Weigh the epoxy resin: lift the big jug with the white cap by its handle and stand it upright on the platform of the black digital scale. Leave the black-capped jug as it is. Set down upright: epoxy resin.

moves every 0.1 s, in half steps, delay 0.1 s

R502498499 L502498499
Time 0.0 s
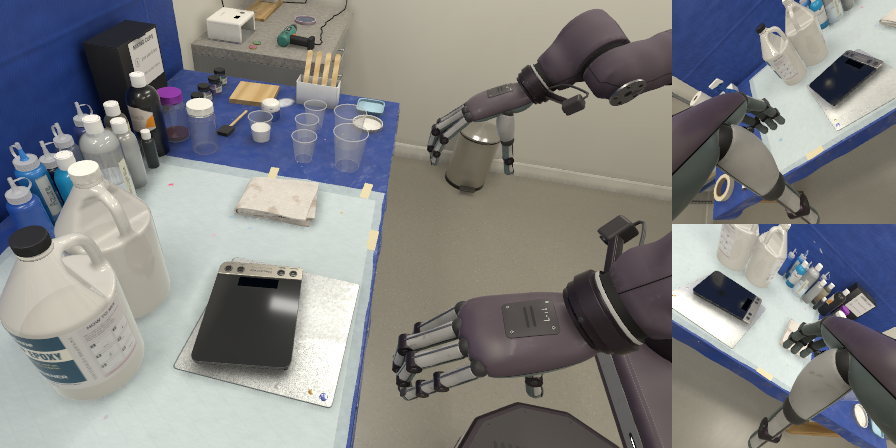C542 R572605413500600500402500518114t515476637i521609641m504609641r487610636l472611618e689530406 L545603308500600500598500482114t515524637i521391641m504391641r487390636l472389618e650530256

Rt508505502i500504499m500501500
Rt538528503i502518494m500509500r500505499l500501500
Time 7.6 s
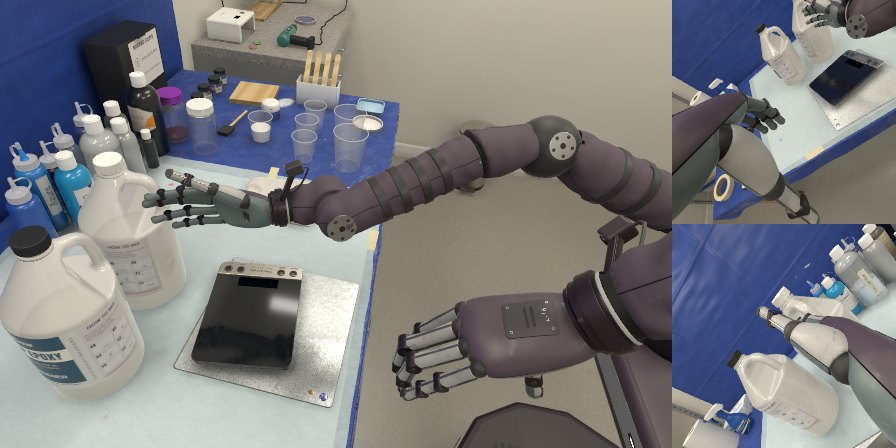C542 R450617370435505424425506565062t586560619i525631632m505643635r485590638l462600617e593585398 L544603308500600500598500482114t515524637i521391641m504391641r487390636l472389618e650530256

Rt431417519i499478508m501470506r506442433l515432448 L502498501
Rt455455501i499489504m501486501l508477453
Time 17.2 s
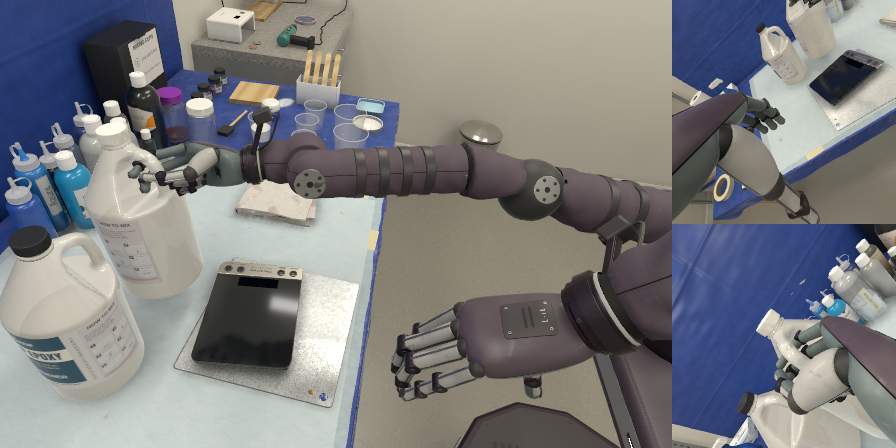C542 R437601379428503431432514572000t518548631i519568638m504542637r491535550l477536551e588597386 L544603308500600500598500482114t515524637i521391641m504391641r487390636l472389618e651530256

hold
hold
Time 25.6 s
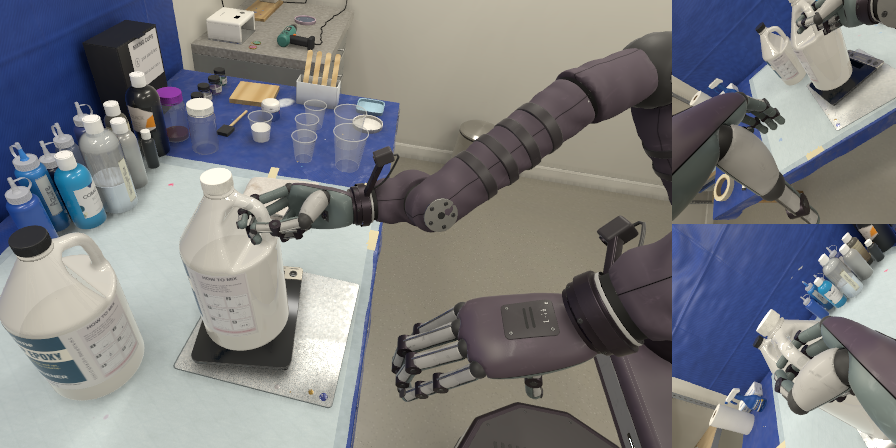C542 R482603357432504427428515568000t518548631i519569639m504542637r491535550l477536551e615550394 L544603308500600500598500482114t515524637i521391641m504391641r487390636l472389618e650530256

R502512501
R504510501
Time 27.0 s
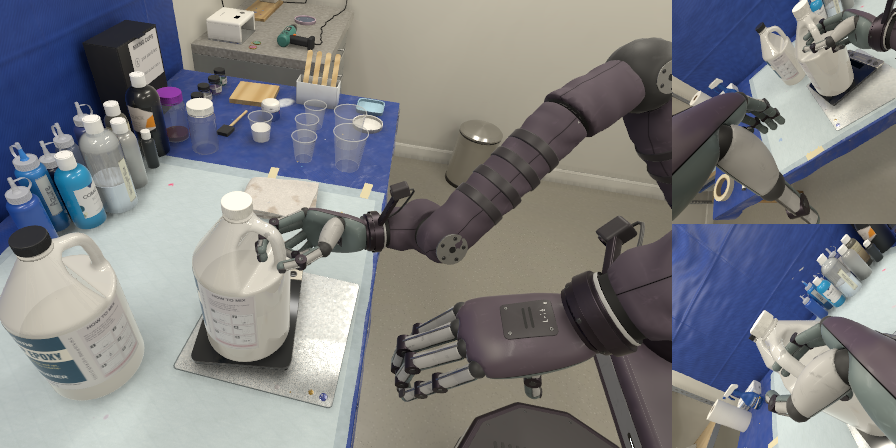C542 R488612355432503427427508568025t515522640i522561641m507563641r491534575l478531560e612553395 L544603308500600500598500482114t515524637i521391641m504391641r487390636l472389618e650530256

Ri501485495r500498495
Ri501488496l499501502
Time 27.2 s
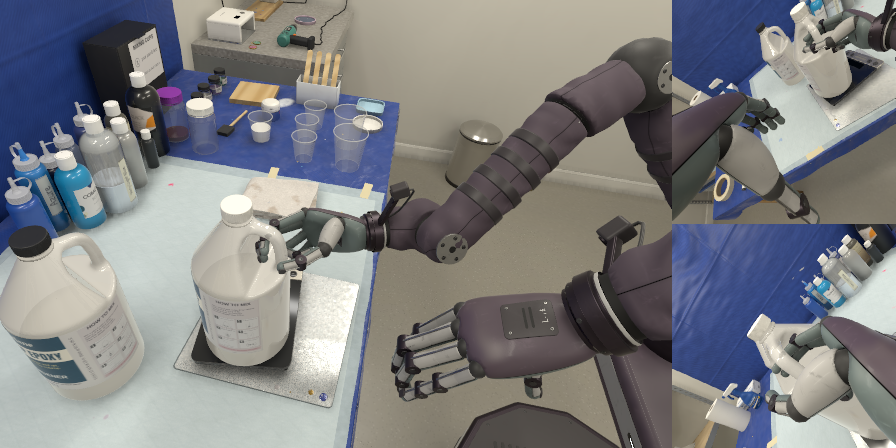C542 R488612355432503427427508568023t515522640i523558640m507562641r491533573l478531560e613553395 L544603308500600500598500482114t515524637i521391641m504391641r487390636l472389618e650530256

Rr500500498
Ri500494497l499501503
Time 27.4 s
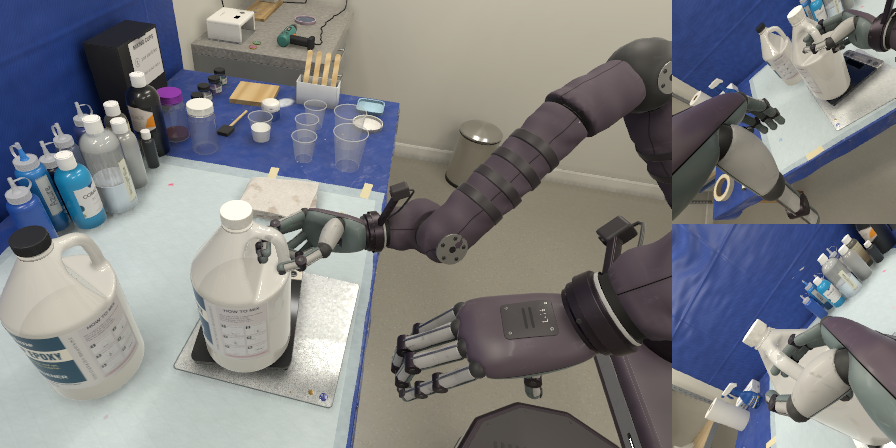C542 R488613355432504427427508568021t515522640i523554639m507562641r491532570l478531561e613553395 L544603308500600500598500482114t515524637i521391641m504391641r487390636l472389618e650530256

R502490501502500509500i501496498
Ri501499499l500502503
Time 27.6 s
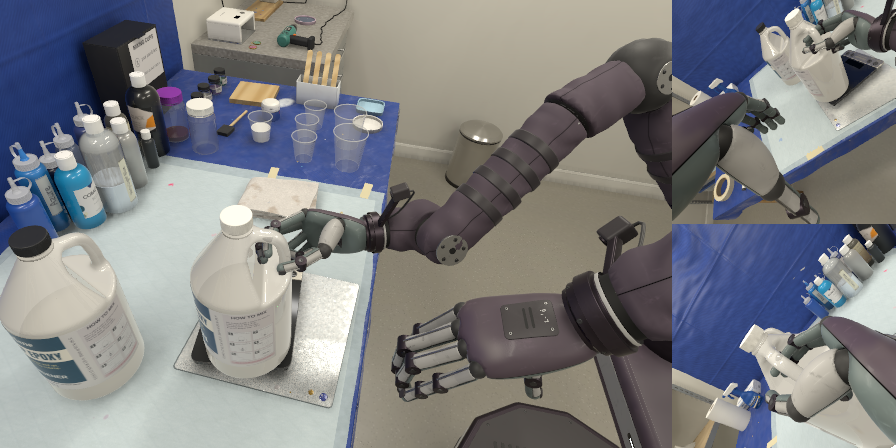C542 R488613355432503427427507568021t515522640i524553638m507562641r491533569l478531562e612553395 L544603308500600500598500482114t515524637i521391641m504391641r487390636l472389618e650530256

R502490501i501500499r501499501
R502490501502498507500t500505500i500500501m500495500l500501502
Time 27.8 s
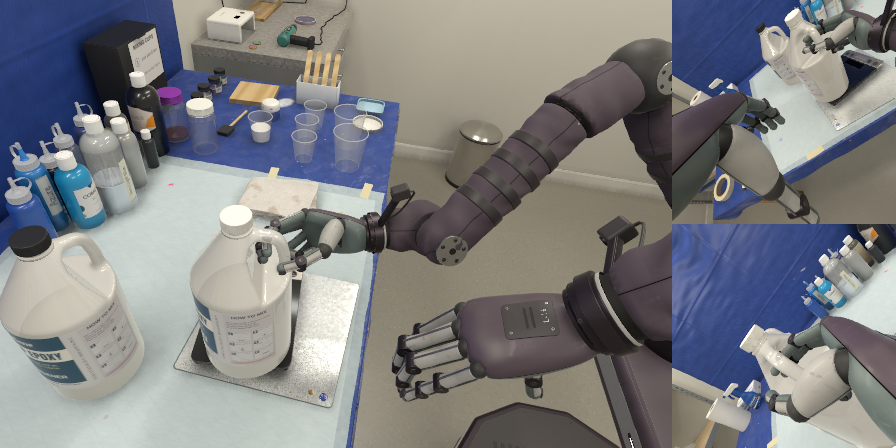C542 R488612355432503427427507568022t515522640i524555639m507562641r491532570l478532563e612553395 L544603308500600500598500482114t515524637i521391641m504391641r487390636l472389618e650530256

R505492497502494507500i500502502r500500501l499500500
R509494492501488504500t500505500i500503501m500495500e496504507
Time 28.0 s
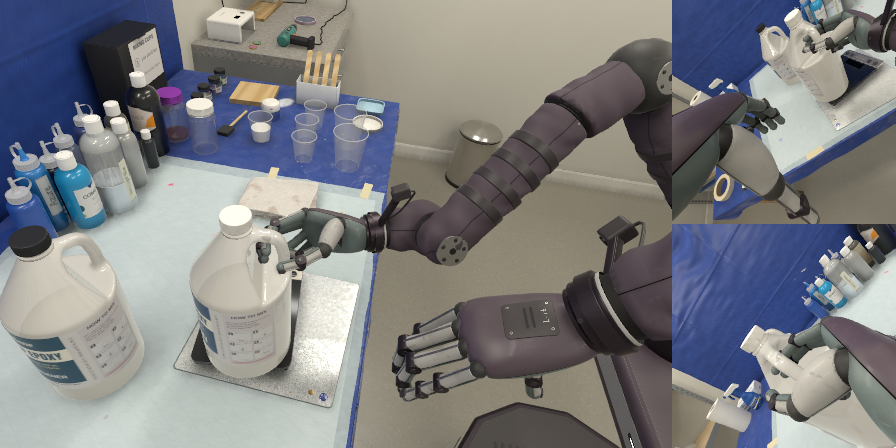C542 R488612355433502426426506567017t515526640i523557641m507558641r492532570l478532563e612553395 L544603308500600500598500482114t515524637i521391641m504391641r487390636l472389618e650530256

R511494491501486504500t500505500m500495500
R512494489501486502500m500495500
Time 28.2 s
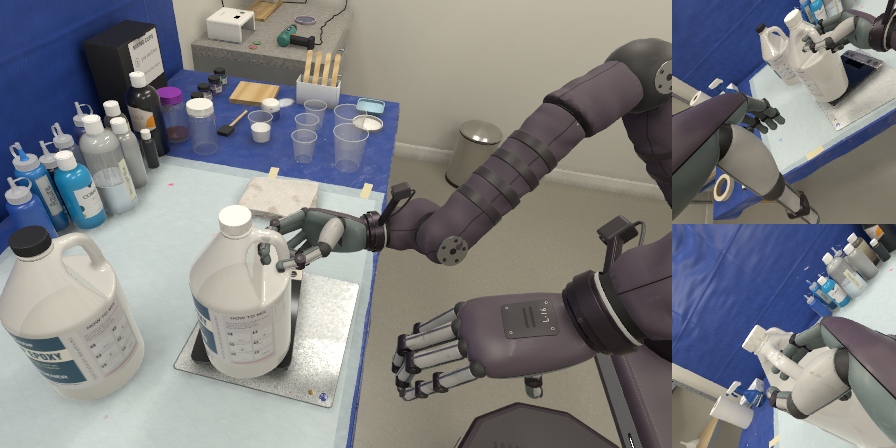C542 R488612355434502424425506565016t515528640i523559641m507557641r491532571l477532563e612553396 L544603308500600500598500482114t515524637i521391641m504391641r487390636l472389618e650530256

R509488492t500504500i501500500m500494500
R504480495501494502500t499504500i501500500m500494500
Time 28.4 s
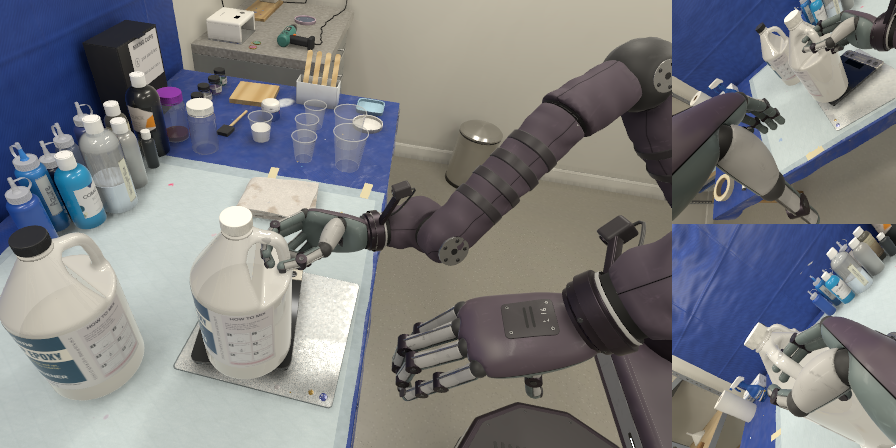C542 R489612354438502422422506562011t516531640i522561641m507552641r491532571l477532562e612553397 L544603308500600500598500482114t515524637i521391641m504391641r487390636l472389618e650530256

R497474497t499504500m500494500
R492468498502498501500t500504500
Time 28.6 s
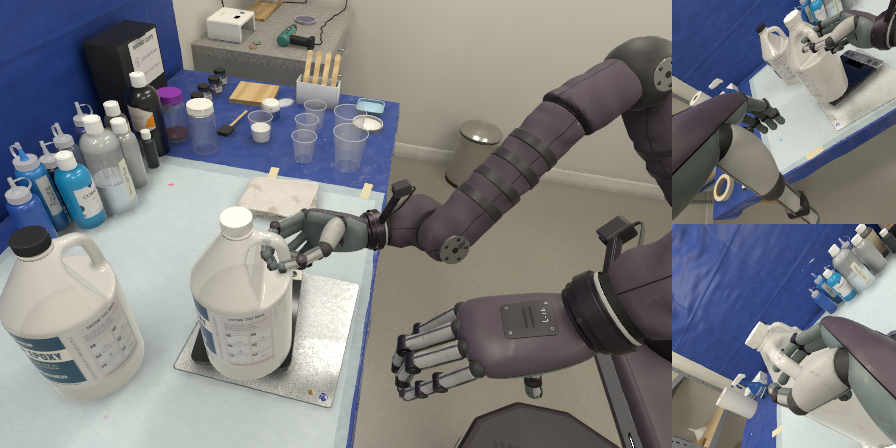C542 R489611353438502421422507562008t515533640i522562641m507549641r491532571l477532562e613553397 L544603308500600500598500482114t515524637i521391641m504391641r487390636l472389618e650530256

R486462498t500504500i502499500m500497500
R484458499504500499500t500499500i502499499m500499499
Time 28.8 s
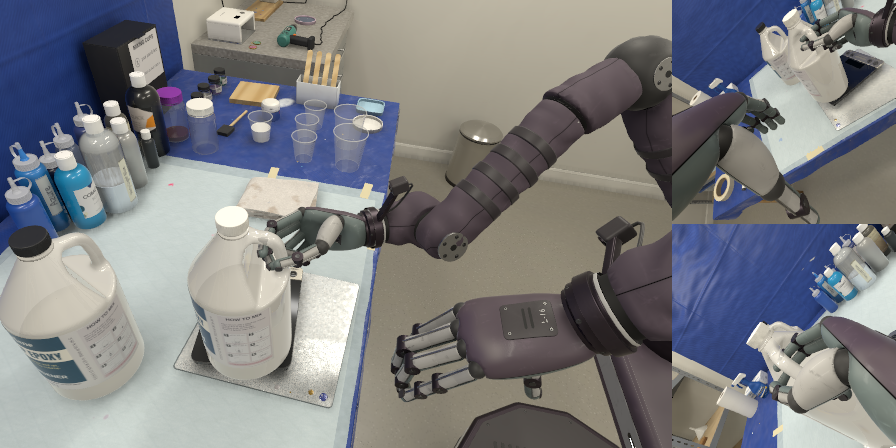C542 R488610353439503421421508561005t515536640i521564642m507547641r491532571l477532562e613552397 L544603308500600500598500482114t515524637i521391641m504391641r487390636l472389618e650530256

R485454502504500499500t501508497i502493498m499495497r500500498l500500499
R485454508t502519492i501486495m499488493r500500496l500501497
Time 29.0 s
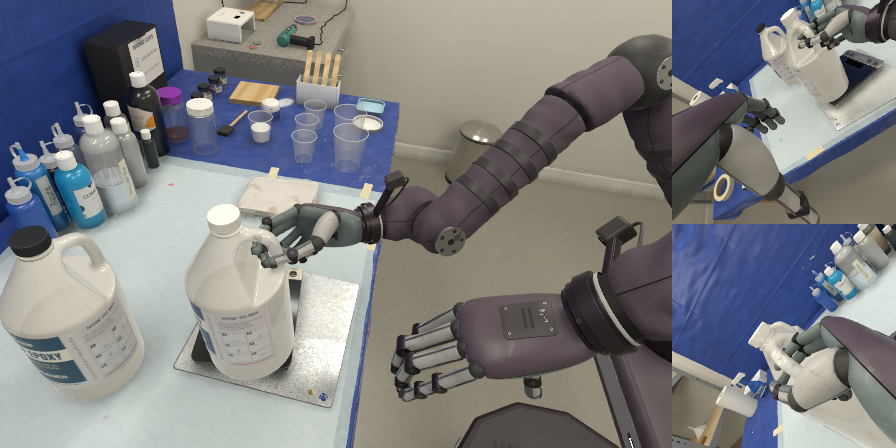C542 R487609353439504421421509561006t515535640i521566642m507547641r491532571l477531562e613552397 L544603308500600500598500482114t515524637i521391641m504391641r487390636l472389618e650530256

R489454516t504530486i500479492m498483490l500501497
R491456524t502523489i501482493m499485491r500500496l500501497
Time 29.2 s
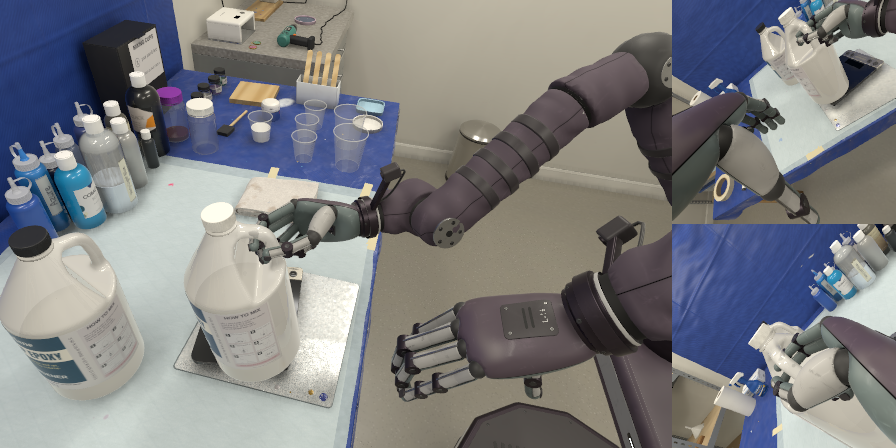C542 R486607353439506421422511561000t518545636i520562641m507544639r491532568l478532559e614551397 L544603308500600500598500482114t515524637i521391641m504391641r487390636l472389618e650530256

R493464533t499508497i501489496m499492496r500501496l500501497
R495474538t499508497i501489496m500495498l500501497
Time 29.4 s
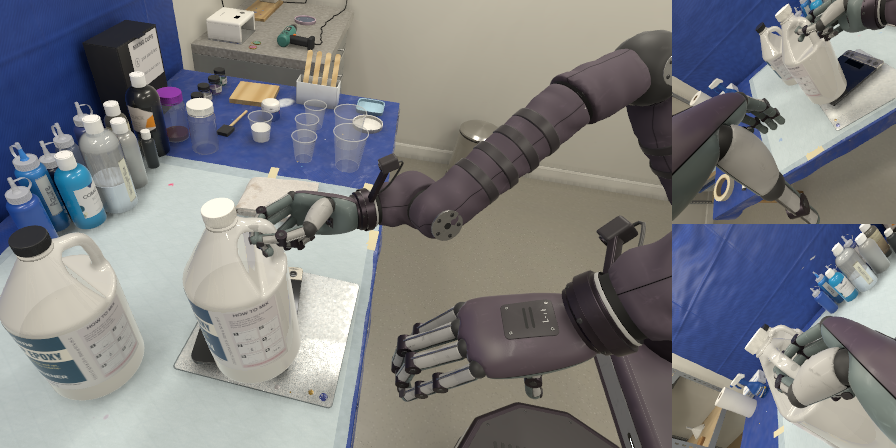C542 R485604355439506421421510561000t518552633i520559640m505537635r491533565l478532557e615551398 L544603308500600500598500482114t515524637i521391641m504391641r487390636l472389618e650530256

R496470543t501516492i500484494m500493496r500501497l500501497
R498468537r500501497l500501498
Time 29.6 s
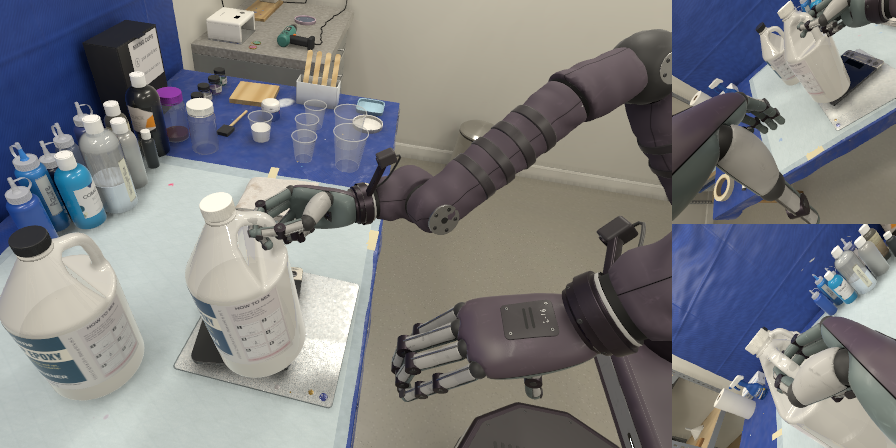C542 R484604358439506421421511561000t519551634i521559640m506537636r491533563l478533554e615551399 L544603308500600500598500482114t515524637i521391641m504391641r487390636l472389618e650530256

R499470527t500517491i500483493m499490494r500501497l500501498
Rr500501497l499502499
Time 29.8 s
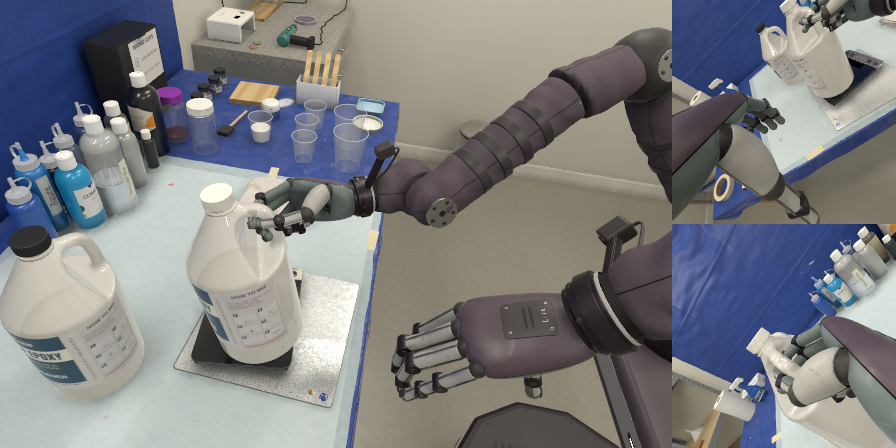C542 R484602361439505421421510561000t518552633i520559640m505536636r491534561l478533552e616551401 L544603308500600500598500482114t515524637i521391641m504391641r487390636l472389618e650530256

Rr500501497
Rr500501498l499502500
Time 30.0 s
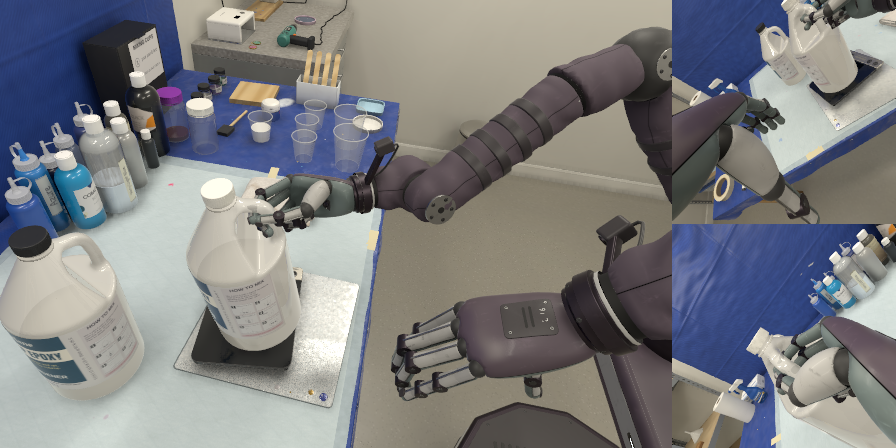C542 R484603362439506421422510561000t517552634i520559640m505536635r491535559l477535551e616551401 L544603308500600500598500482114t515524637i521391641m504391641r487390636l472389618e650530256

Rm500492495r500501499
hold
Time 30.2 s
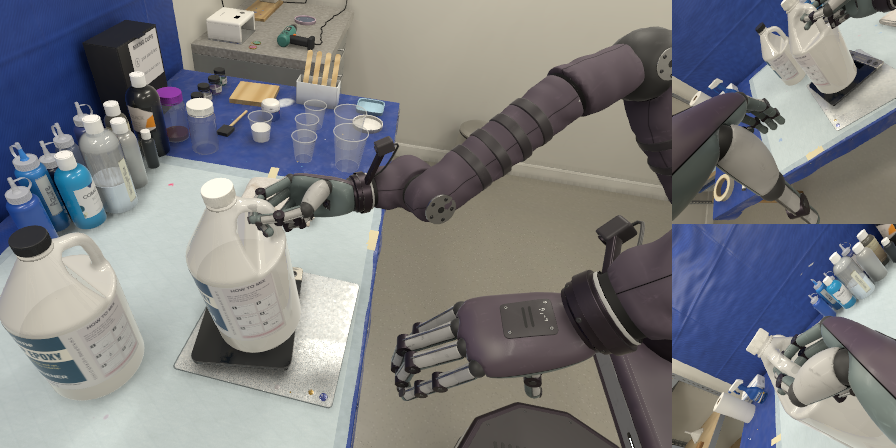C542 R484602362439505421421510561000t518552633i520559640m505535635r491536558l477535551e616551401 L544603308500600500598500482114t515524637i521391641m504391641r487390636l472389618e650530256

R501482502504500509500
R496484505
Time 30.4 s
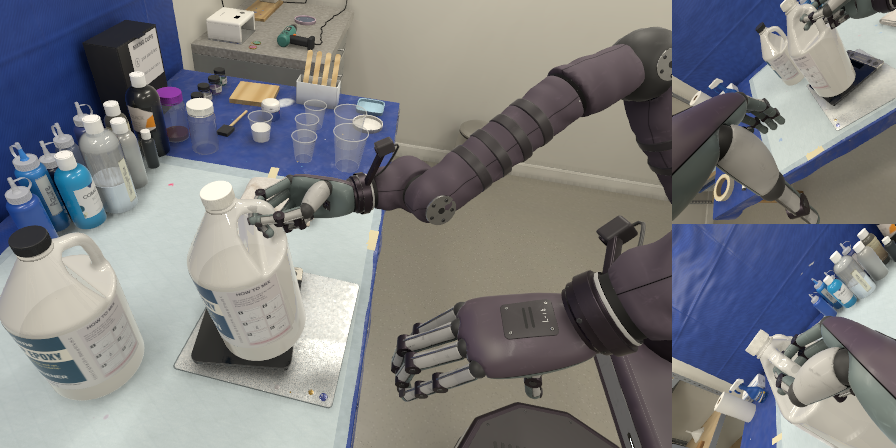C542 R484602361439505421421510561000t518553633i520559640m505535635r491536558l477536551e616551401 L544603308500600500598500482114t515524637i521391641m504391641r487390636l472389618e650530256

R479488508
R461494512
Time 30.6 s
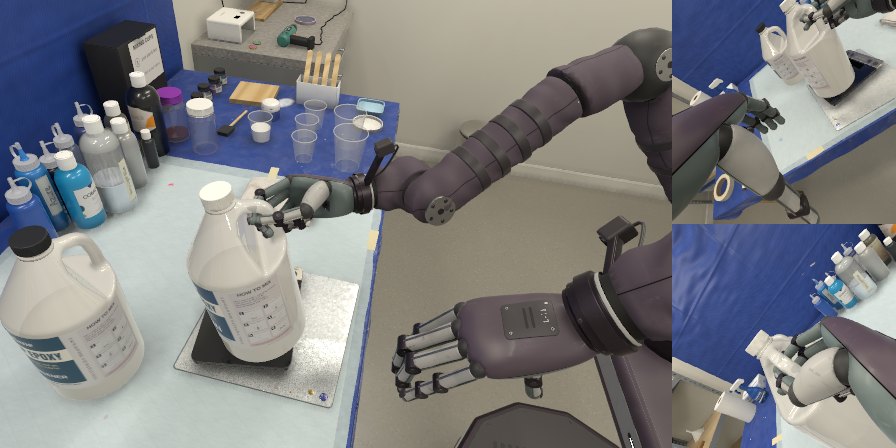C542 R483603362439505421421509561000t518553633i520559640m505535635r491536558l477536551e615552401 L544603308500600500598500482114t515524637i521391641m504391641r487390636l472389618e650530256

R455502512
R462506508
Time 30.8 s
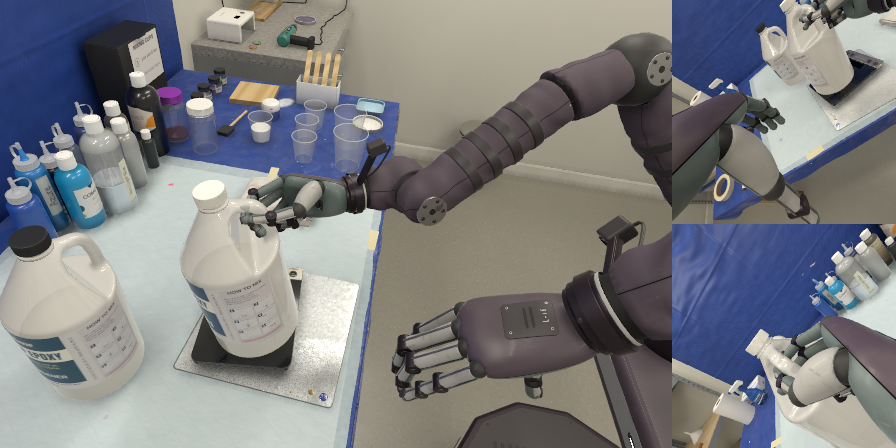C542 R479604363439505421421509561000t518553633i520559640m505535635r491536558l477536551e612555401 L544603308500600500598500482114t515524637i521391641m504391641r487390636l472389618e650530256

R480508505
R497508503502502509500
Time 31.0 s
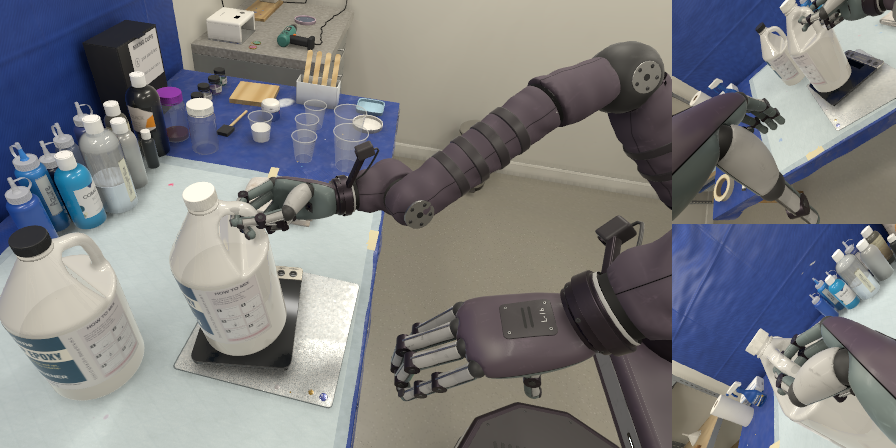C542 R476606363439505421421509561000t518553633i521559640m505535635r491536558l477536551e611556401 L544603308500600500598500482114t515524637i521391641m504391641r487390636l472389618e650530256

R515508504501502511500
R527506506502502513500
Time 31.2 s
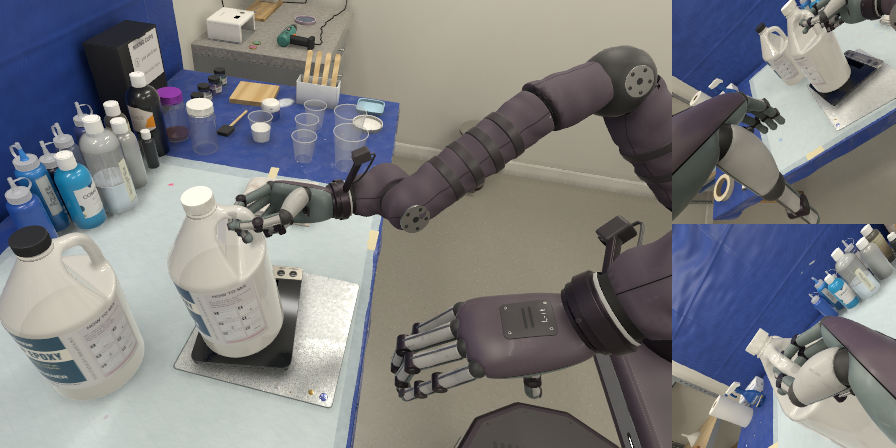C542 R476608363439505421421509561000t518553633i521559640m505535635r491536558l477536551e609558401 L544603308500600500598500482114t515524637i521391641m504391641r487390636l472389618e650530256

R534504506502500513500
R538514507500500508500t501512494i500488495m500495497e502500507
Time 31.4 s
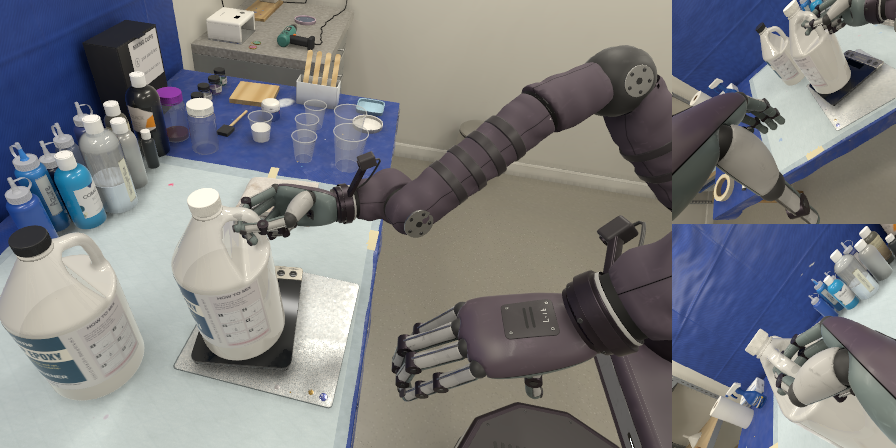C542 R478609364439503421421507561000t518553633i521558640m505535635r491536558l477536551e609558402 L544603308500600500598500482114t515524637i521391641m504391641r487390636l472389618e651530256

R538516507500500508500t500503498i500497499m500499499e502502507
R536518506500500508500t500499500i500502500m500501500e502502507
